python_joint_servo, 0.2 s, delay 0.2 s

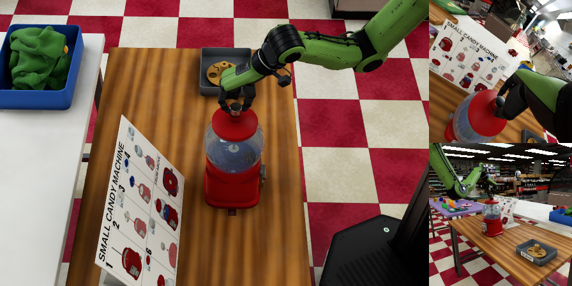R joints 12 17 113 -91 29, 516 -280 324, 0 0 -100, 89 -46 0, 14, tips 11 26 125, 19 66 125, 7 44 70, -10 41 62. Torso joints 897. Base. Camera 991 616 1406, -27 -58 -77, -91 41 1
arm.servo_j([0.202, 0.298, 1.966, -1.590, 0.505])
arm.gripper.move(0.014)
arm.move_thumb(0.011, 0.026, 0.125)
arm.move_index(0.019, 0.066, 0.125)
arm.move_middle(0.007, 0.044, 0.070)
arm.move_ring(-0.010, 0.041, 0.062)
torso.move(0.897)
base.move(0.000, 0.000, 0.000)

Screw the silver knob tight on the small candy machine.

arm.servo_j([0.203, 0.297, 1.966, -1.594, 0.504])
arm.gripper.move(0.019)
arm.move_thumb(0.014, 0.022, 0.124)
arm.move_index(0.014, 0.072, 0.125)
